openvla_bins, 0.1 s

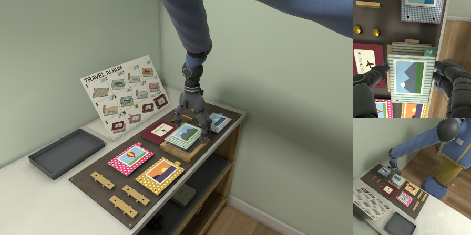R 61 50 973, 1 85 53, 80 31 -51, 106, tips 0 -67 177, 15 62 178, -15 62 178. Base. Camera 633, 0 -85 -53

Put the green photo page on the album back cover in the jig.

128 130 129 128 128 128 152 128 128 128 128 128 128 128 128 128 128 128 128
